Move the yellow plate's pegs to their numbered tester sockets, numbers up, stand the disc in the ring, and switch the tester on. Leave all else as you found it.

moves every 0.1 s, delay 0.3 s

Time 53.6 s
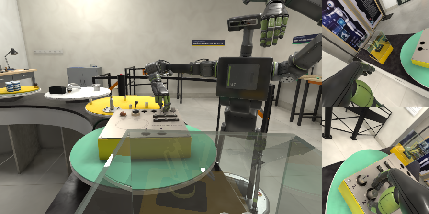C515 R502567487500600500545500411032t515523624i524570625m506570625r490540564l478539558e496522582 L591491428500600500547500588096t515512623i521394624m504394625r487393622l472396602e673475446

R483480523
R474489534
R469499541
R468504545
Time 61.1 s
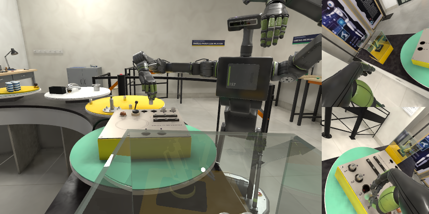C515 R486554491500600501545501411014t515532624i524561625m506560625r490543556l478541551e496521581 L591491428500600500547500588096t515512623i521394624m504394625r487393622l472396602e673475446

hold
R501498500
hold
R501500500
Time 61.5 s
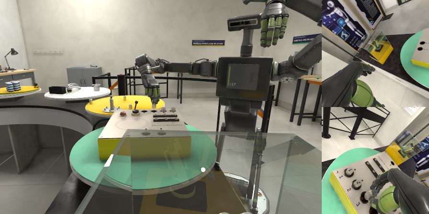C515 R489557486500600500545500410014t515532624i524562625m506560625r490543556l478541551e495521578 L591491428500600500547500588096t515512623i521394624m504394625r487393622l472396602e673475446

R500502501
R500506501
R501509501
R502511501
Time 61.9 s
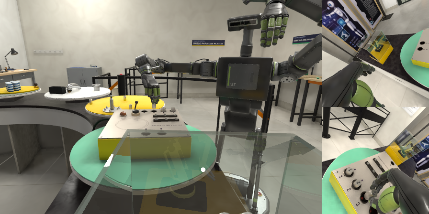C515 R489557486500600500545500411014t515532624i524562625m506560625r490543556l478541551e495521578 L591491428500600500547500588096t515512623i521394624m504394625r487393622l472396602e673475446

R502512500
R502512500
R502511500
R501507501
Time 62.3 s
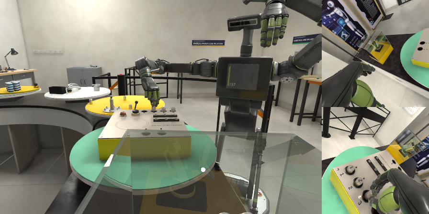C515 R489562486500600500545500411014t515532624i524562625m506560625r490543556l478541551e495522579 L591491428500600500547500588096t515512623i521394624m504394625r487393622l472396602e673475446

R501503501
hold
hold
hold
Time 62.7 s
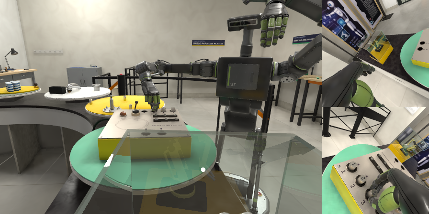C515 R489567486500600500545500411014t515532624i524562625m506560625r490543556l478541551e495523579 L591491428500600500547500588096t515512623i521394624m504394625r487393622l472396602e673475446

hold
hold
R502499501
hold
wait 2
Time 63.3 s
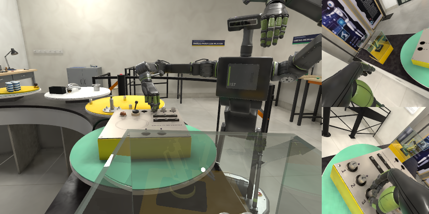C515 R489567486500600500545500410014t515532624i524561625m506560625r490543556l478541551e495523579 L591491428500600500547500588096t515512623i521394624m504394625r487393622l472396602e673475446

Rt501507498i499496499m500497499
Rt500501500i500500501m500499500
Rt500498500i500502500m500502500
Rt500496500i500504500m500505500
Rt500492500i500508499m500510500r500499502l500499501
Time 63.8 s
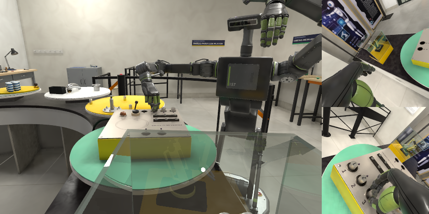C515 R489567486500600500545500411015t515531624i524562626m506560625r490543556l478541551e495523579 L591491428500600500547500588096t515512623i521394624m504394625r487393622l472396602e673475446

Rt500492500m500509500r500496504l500498505
Rt500496500m500505500r500499505
Rr500499503
Rr500501504
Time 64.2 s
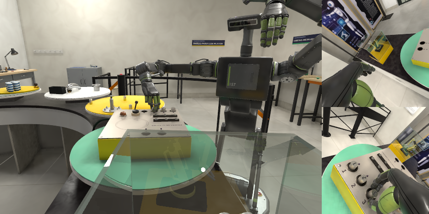C515 R489567486500600500545500411027t515525624i524568625m506567625r490543557l478541551e495523579 L591491428500600500547500588096t515512623i521394624m504394625r487393622l472396602e673475446

R501498500l501500502
R501493500r500501503
R501485500r500500502
R496480506l500500502
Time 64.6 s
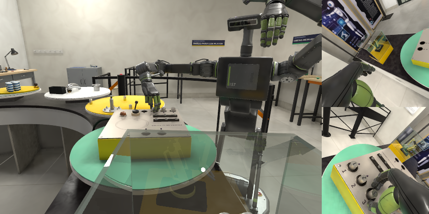C515 R489567486500600500545500411033t515523624i524571625m506570625r490541562l478539556e495523579 L591491428500600500547500588096t515512623i521394624m504394625r487393622l472396602e673475446

R487478516500501500500r500499501
R476484528r500499501l500500502
R468495536500502500500r500499501
R465503541500502500500r500499501
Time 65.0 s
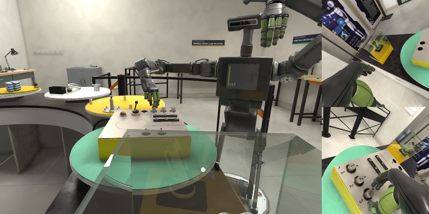C515 R487561488500600500544500410033t515523624i524571625m506570625r490541564l479539558e496522579 L591491428500600500547500588096t515512623i521394624m504394625r487393622l472396602e673475446

R465506543500502500500
R467506545500503500500
R469506546500503500500
R472506547500503500500
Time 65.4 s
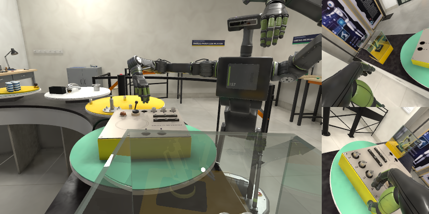C515 R473560504500600499542500409033t515523624i524571625m506570625r490540566l479539560e498522587 L591491428500600500547500588096t515512623i521394624m504394625r487393622l472396602e673475446

R474507549501503500500
R476507550
R478507551501502501500
R481507552500503501500
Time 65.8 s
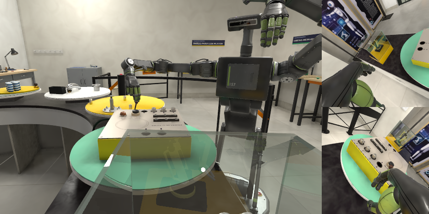C515 R460564524501600499538499407033t515523624i524571625m506570625r490540566l479539560e501522595 L591491428500600500547500588096t515512623i521394624m504394625r487393622l472396602e673475446

R484507554500503500500e506502512
R487508552e505504508 Le500497502
R490509546501501500500
R493510534
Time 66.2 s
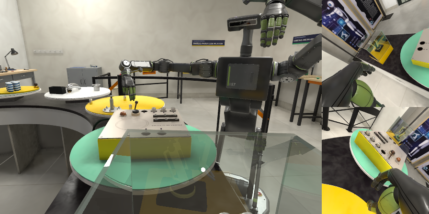C515 R450567546500600499534499406033t515523624i524571625m506570625r490540566l479539560e504521601 L591491428500600500547500588096t515512623i521394624m504394625r487393622l472396602e673476446

R497513519501501500500
R500510506
R501505501
hold
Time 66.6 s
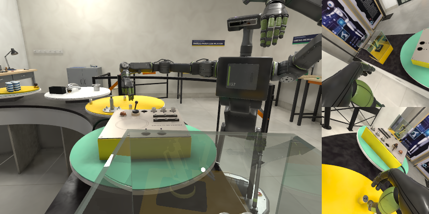C515 R446572563500600499533499406033t515523624i524571625m506570625r490540566l479539560e506522604 L591491428500600500547500588096t515512623i521394624m504394625r487393622l472396602e673475446

hold
hold
R501504499
R500510499
R500515500
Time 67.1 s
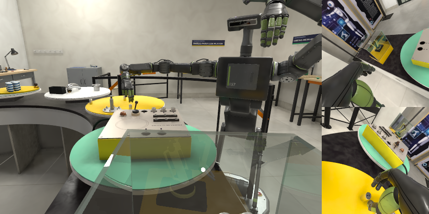C515 R445575564500600500532500405033t515523624i524571625m506570625r490540566l479539560e506522604 L591491428500600500547500588096t515512623i521394624m504394625r487393622l472396602e673475446

R500517500
R501515500
R501510500
R502504500
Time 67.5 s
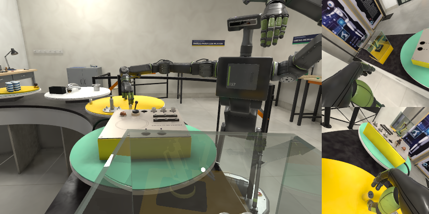C515 R445580564500600500532500405033t515523624i524571625m506570625r490540566l479539560e505522603 L591491428500600500547500588096t515512623i521394624m504394625r487393622l472396602e673475446

hold
hold
hold
Rt500505500i500494500m500494500
